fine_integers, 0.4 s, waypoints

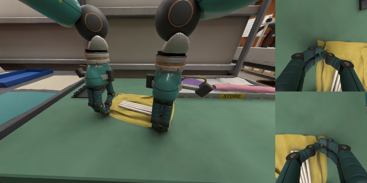R 403 -64 16, -1 1 -100, -93 38 2, 0, tips 0 -10 144, 12 2 146, -12 2 146. L 469 106 18, -2 1 -100, 93 -37 -2, 0, tips 0 7 145, 12 -4 147, -12 -4 147. Base. Head 0 26. Camera 200 0 212, 90 0 -44, 0 -100 0
40302,-6419,1644,17526,-26022,-260,0,0,-992,14442,1152,222,14571,-1151,214,14565,46853,10591,1752,-25849,-17532,263,0,0,727,14548,1151,-374,14679,-1152,-421,14699,0,0,0,-23,4508

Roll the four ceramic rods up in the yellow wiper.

39567,-6657,2194,18265,-25464,-288,48,0,-224,14135,1151,-267,14343,-1152,-348,14308,45055,10992,2316,-25104,-18487,190,0,0,-257,14124,1152,416,14358,-1151,383,14366,-1,-4,0,-28,4514
